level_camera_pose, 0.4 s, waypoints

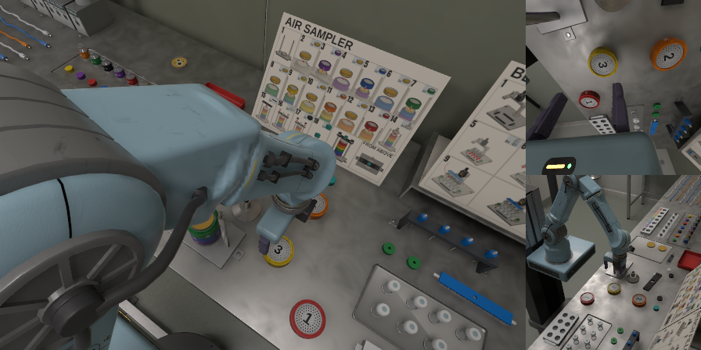R 63 526 221, 0 100 0, 54 0 84, 72. Base. Camera 664, 3 86 52, 100 -4 0
R516632305500600500554500584072 B500500500

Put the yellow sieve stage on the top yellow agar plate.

R519654304500600500555500584072
